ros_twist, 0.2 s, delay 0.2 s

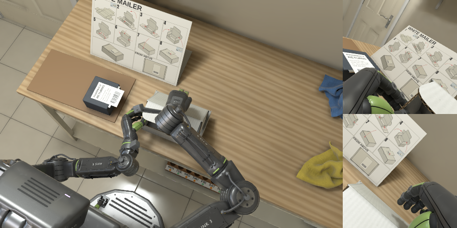R 513 -63 1009, 4 0 -100, 97 23 4, 68, tips 15 5 125, 21 89 125, 4 88 125, -13 89 121, -26 87 110. L 482 48 923, 93 -20 -31, -26 -96 -13, 0, tips 15 -38 125, 20 -54 126, 5 -52 125, -12 -49 121, -28 -50 110. Base. Camera 126 -263 2058, 32 18 -93, 48 -88 0

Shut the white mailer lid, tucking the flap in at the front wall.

right_twist: {linear: {x: 0.006, y: -0.001, z: -0.031}, angular: {x: -0.02, y: 0.08, z: -0.03}}
right_gripper: {position: 0.069}
right_thumb: {thumb_x: 0.000, thumb_y: 0.000, thumb_z: 0.000}
right_index: {index_x: 0.000, index_y: 0.000, index_z: 0.000}
right_middle: {middle_x: 0.000, middle_y: 0.000, middle_z: 0.000}
right_ring: {ring_x: 0.000, ring_y: 0.000, ring_z: 0.000}
right_little: {little_x: 0.000, little_y: 0.000, little_z: 0.000}
left_twist: {linear: {x: 0.002, y: 0.002, z: -0.002}, angular: {x: 0.00, y: 0.00, z: 0.00}}
left_gripper: {position: 0.000}
left_thumb: {thumb_x: 0.000, thumb_y: 0.000, thumb_z: 0.000}
left_index: {index_x: 0.000, index_y: 0.000, index_z: 0.000}
left_middle: {middle_x: 0.000, middle_y: 0.000, middle_z: 0.000}
left_ring: {ring_x: 0.000, ring_y: 0.000, ring_z: 0.000}
left_little: {little_x: 0.000, little_y: 0.000, little_z: 0.000}
cmd_vel: {linear: {x: 0.000, y: 0.000}, angular: {z: 0.00}}
